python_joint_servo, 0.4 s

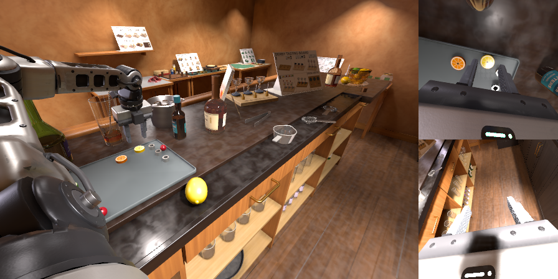R joints 112 64 -91 120 63 -64 -124, 530 -232 247, 84 12 -53, 14 -99 0, 76. L joints 20 108 -36 79 -80 76 71, 295 666 64, 0 17 -99, 100 0 0, 43. Torso joints 484. Base. Head 48 30. Camera 101 67 383, 58 64 -50, 74 -67 0
right.servo_j([1.962, 1.121, -1.592, 2.086, 1.092, -1.119, -2.172])
right.gripper.move(0.076)
left.servo_j([0.351, 1.881, -0.632, 1.381, -1.396, 1.320, 1.234])
left.gripper.move(0.043)
torso.move(0.484)
base.move(0.000, 0.000, 0.000)
head.move(0.837, 0.523)

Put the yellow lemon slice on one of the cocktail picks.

left.servo_j([0.340, 1.850, -0.688, 1.388, -1.410, 1.247, 1.251])
head.move(0.834, 0.523)
